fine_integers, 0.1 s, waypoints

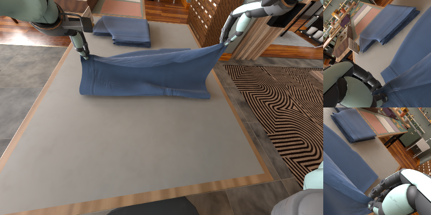R 588 -333 173, 0 0 -100, 100 -1 0, 0, tips 13 37 102, 20 47 105, 3 48 105. L 674 101 92, -1 0 -100, -100 1 1, 0, tips 15 -36 102, 16 -50 105, 4 -47 104. Base. Head -16 33. Camera 302 -28 325, 49 -23 -84, -25 -96 12
58813,-33339,17277,-22269,-22126,19,0,1276,3743,10201,1981,4694,10500,315,4796,10505,67377,10123,9156,22103,-22238,-134,0,1513,-3584,10219,1638,-5010,10528,355,-4666,10421,0,0,0,-2842,5764

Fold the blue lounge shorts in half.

58437,-33182,17572,-22305,-22166,-21,0,1680,5974,8973,1601,2847,9572,348,3852,10023,67132,10204,9360,22159,-22272,50,0,1628,-5779,9080,1629,-2949,9574,397,-3891,10015,1856,-1057,134,-2842,5766
